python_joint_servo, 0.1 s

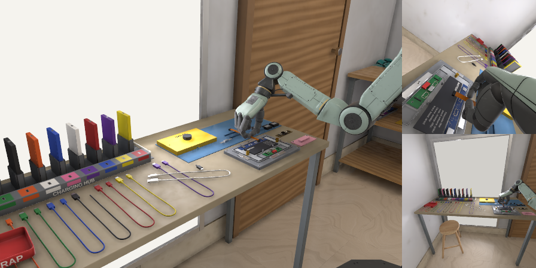R joints 41 22 90 39 -100 -68, 564 -250 842, 4 2 -100, 79 61 4, 0, tips 22 44 128, 25 66 130, 8 53 82, -13 49 74. Torso joints 619. Base. Camera 767 991 1388, -2 -92 -39, -100 1 1
arm.servo_j([0.723, 0.390, 1.573, 0.682, -1.747, -1.184])
arm.gripper.move(0.000)
arm.move_thumb(0.022, 0.044, 0.128)
arm.move_index(0.025, 0.066, 0.130)
arm.move_middle(0.008, 0.053, 0.082)
arm.move_ring(-0.013, 0.049, 0.074)
torso.move(0.619)
base.move(0.000, 0.000, 0.000)

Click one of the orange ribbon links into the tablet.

arm.servo_j([0.699, 0.299, 1.697, 0.684, -1.769, -1.141])
arm.move_thumb(0.023, 0.047, 0.127)
arm.move_index(0.025, 0.063, 0.129)
